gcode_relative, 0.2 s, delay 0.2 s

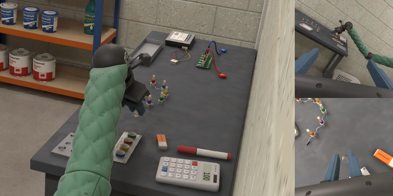R 940 -608 59, 56 -23 -80, -38 -92 0, 19. L 858 59 214, -2 -100 -7, -94 0 33, 110. Camera -224 -877 641, 89 19 -42, 25 -96 11

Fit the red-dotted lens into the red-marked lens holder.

T1 G91 G1 X-29.7 Y-2.0 Z10.4 A0.0 B-0.1 C-0.8 S15.4
T2 G91 G1 X-0.4 Y0.1 Z0.4
